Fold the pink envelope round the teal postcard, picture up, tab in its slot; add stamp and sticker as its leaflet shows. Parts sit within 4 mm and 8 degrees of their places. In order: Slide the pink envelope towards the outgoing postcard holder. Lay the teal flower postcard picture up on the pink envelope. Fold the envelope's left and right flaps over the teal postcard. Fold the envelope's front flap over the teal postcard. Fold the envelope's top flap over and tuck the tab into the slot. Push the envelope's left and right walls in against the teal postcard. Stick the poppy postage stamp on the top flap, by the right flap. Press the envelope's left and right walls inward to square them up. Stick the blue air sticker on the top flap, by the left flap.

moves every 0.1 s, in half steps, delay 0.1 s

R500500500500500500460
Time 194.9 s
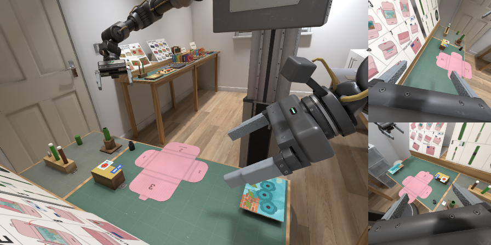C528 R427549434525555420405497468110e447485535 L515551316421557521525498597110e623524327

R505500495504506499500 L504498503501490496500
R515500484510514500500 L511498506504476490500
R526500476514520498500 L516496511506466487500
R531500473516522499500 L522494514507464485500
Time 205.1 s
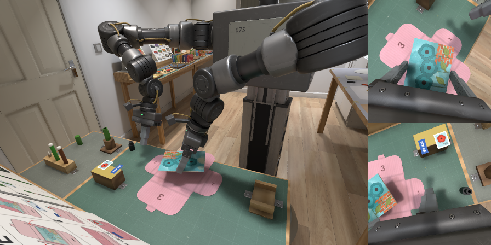C528 R452600401478591464415500553000e426505460 L488602377459591507517500599104e556509334

L495540505502540500500
L501540504502540500500
L503538505500536500500
L502522502500524502500
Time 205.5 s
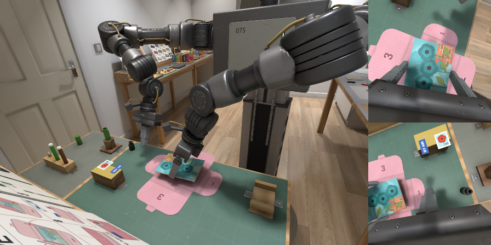C528 R452600401478591464415500553000e426505460 L486610379462591519543500590104e555515334

L502508500500510500500
hold
hold
hold
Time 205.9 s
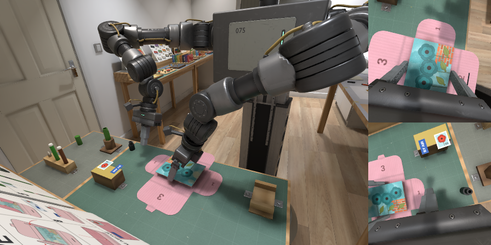C528 R452600401478591464415500553000e426505460 L486613379464591522553500585104e555516334

L502508500
L502516500
L502518500
L500514500
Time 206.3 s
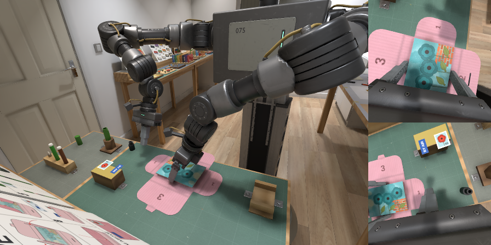C528 R452600401478591464415500553000e426505460 L486615379464591522553500585104e555518334

hold
hold
L502502500
L502500500500500500510
hold
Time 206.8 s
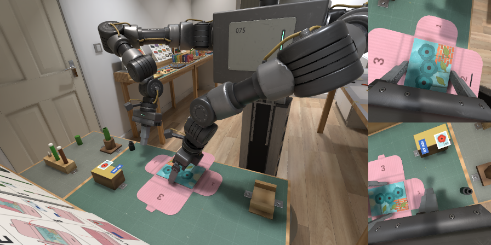C528 R452600401478591464415500553000e426505460 L486616379464591522553500585104e555519334

hold
hold
L500498500
L500486500
L500474500500498500460
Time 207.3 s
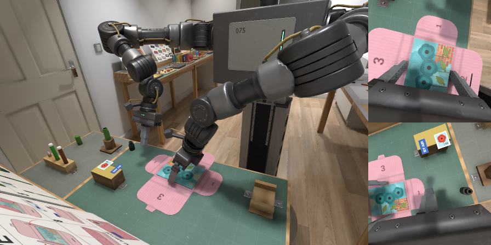C528 R452600401478591464415500553000e426505460 L486616379464591522553500585110e555519334

L498468498500484500460
L499470496500470500460
L501472496500462500460
L501472494500460500460
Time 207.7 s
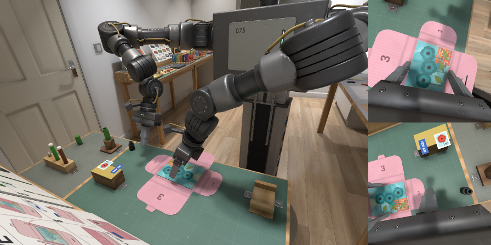C528 R452600401478591464415500553000e426505460 L486610379462591519544500590086e556515334

L508472491500458500460
L514474486500458500460
L526480478500458500460
L537488472500458500472e508484491
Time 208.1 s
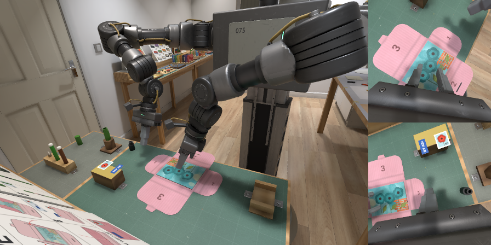C528 R452600401478591464415500553000e426505460 L488605377458591507517500599029e556513333

L548494466500460500500
L557498463500460500500
L562498460500460498500
L562498458498460498500
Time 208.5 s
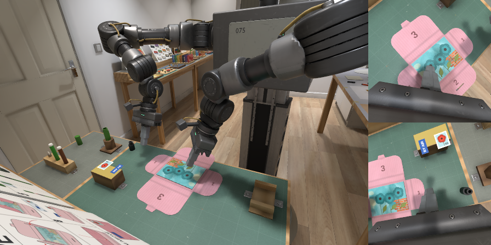C528 R452600401478591464415500553000e426505460 L497603371458590495488499599000e559510330

R500504498 L562498460498458500500
R500510498 L561500462500458500500
R501516494 L559500463500458500500
R501518492 L553502464500460498500e498486502
